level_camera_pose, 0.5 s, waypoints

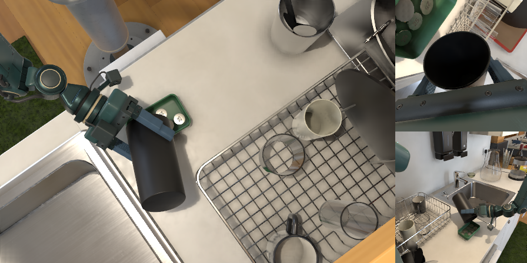R -83 826 64, 82 29 -50, 54 -69 48, 84. Camera 1826, 0 99 11, 100 0 0
R479707266582529450554431548084

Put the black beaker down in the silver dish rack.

R489691262579541454544410497074
